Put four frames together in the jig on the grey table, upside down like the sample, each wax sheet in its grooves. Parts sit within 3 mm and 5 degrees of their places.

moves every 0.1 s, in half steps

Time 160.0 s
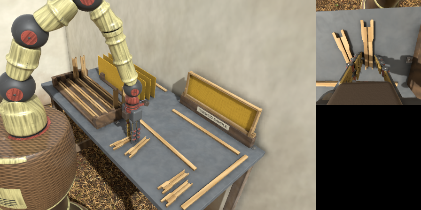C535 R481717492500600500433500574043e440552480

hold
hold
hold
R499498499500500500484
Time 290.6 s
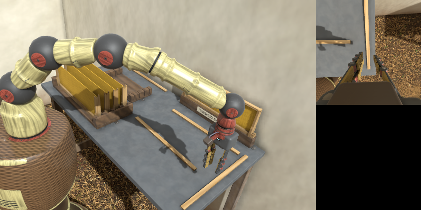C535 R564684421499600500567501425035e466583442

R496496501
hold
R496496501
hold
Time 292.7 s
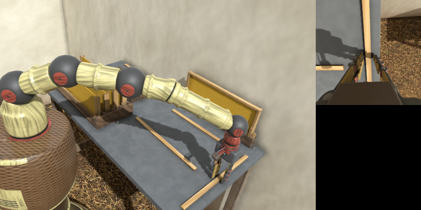C535 R580717436499600500567501425035e480614448

R496506499
hold
hold
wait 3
R496494499
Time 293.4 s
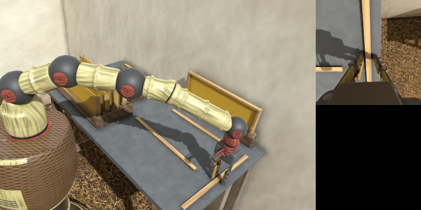C535 R580718436499600500567501425035e481615448

hold
hold
hold
R496496499500500500474
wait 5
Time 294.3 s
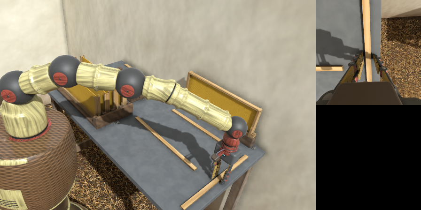C535 R580718436499600500567501425035e480614448

hold
hold
hold
hold
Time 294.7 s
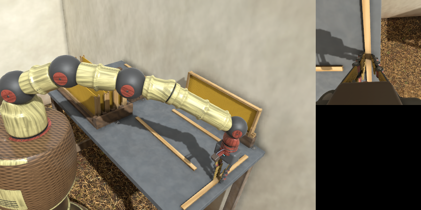C535 R580718436499600500567501425018e480614448

hold
hold
hold
hold
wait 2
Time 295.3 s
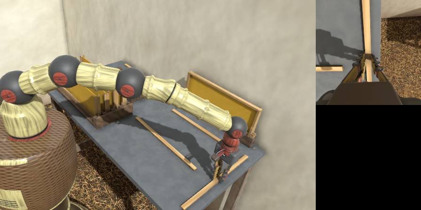C535 R580718436499600500567501425018e480614448

R494470500
R489442505501498499500
R471418522501492499500
R446416542500486500500
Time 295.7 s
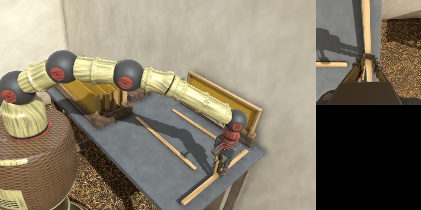C535 R577708438500600501569501427018e477604449

R427426560499480501500
R416438571500478503500
R408454578500474503500
R406460581500472503500
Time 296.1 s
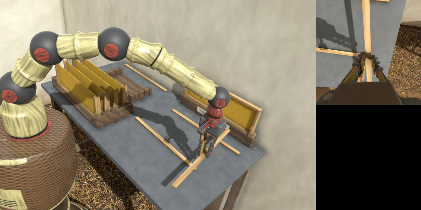C535 R560695452500600500579500439018e464581457

R401466582500472503500
R400466583501474501500
R400468583501472501500
R400468583500472503500
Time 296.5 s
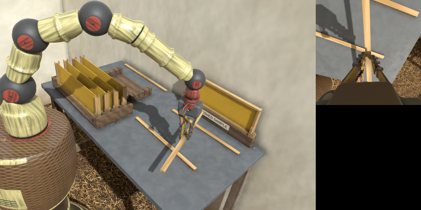C535 R539688470501600499590499457018e448565465

R401468585501472504500
R401468585501472504500
R401468585501472501500
R400470583501472501500
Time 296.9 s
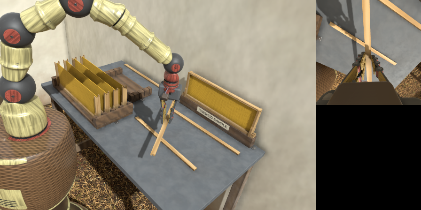C535 R519682489500600499597500476018e432554472

R400468583501472501500
R401468585501472504500
R401468585501472504500
R403468584501472501500
